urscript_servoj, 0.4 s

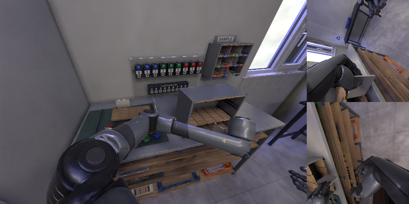R joints 68 67 -70 72 142 -73 83, 626 -206 118, -16 98 -7, 16 -5 -99, 40, tips 17 19 124, 26 75 125, 6 75 125, -15 75 121. L joints 61 36 -64 100 25 -77 31, 650 27 99, 30 40 -87, -82 57 -2, 0, tips 16 -39 123, 24 -54 125, 6 -54 125, -14 -43 56. Torso joints 624. Base. Head 45 33. Camera 114 63 549, 60 59 -54, 70 -71 0
servoj([1.1806, 1.1674, -1.2165, 1.2522, 2.4717, -1.2706, 1.4532]) # right
rq_move(148) # right
set_thumb([0.017, 0.019, 0.124]) # right
set_index([0.026, 0.075, 0.125]) # right
set_middle([0.006, 0.075, 0.125]) # right
set_ring([-0.015, 0.075, 0.121]) # right
servoj([1.0599, 0.6211, -1.1132, 1.7444, 0.4343, -1.3493, 0.5423]) # left
rq_move(255) # left
set_thumb([0.016, -0.039, 0.123]) # left
set_index([0.024, -0.054, 0.125]) # left
set_middle([0.006, -0.054, 0.125]) # left
set_ring([-0.014, -0.043, 0.056]) # left
set_torso([0.624])
set_base([0.000, 0.000, 0.0000])
set_head([0.7800, 0.5749])

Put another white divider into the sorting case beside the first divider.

set_thumb([0.017, 0.018, 0.124]) # right
servoj([1.0600, 0.6313, -1.1078, 1.7459, 0.4375, -1.3457, 0.5328]) # left
rq_move(254) # left
set_thumb([0.019, -0.058, 0.116]) # left
set_index([0.023, -0.043, 0.121]) # left
set_middle([0.006, -0.045, 0.120]) # left
set_ring([-0.013, -0.043, 0.056]) # left
set_base([0.000, 0.000, -0.0003])
set_head([0.7773, 0.5758])
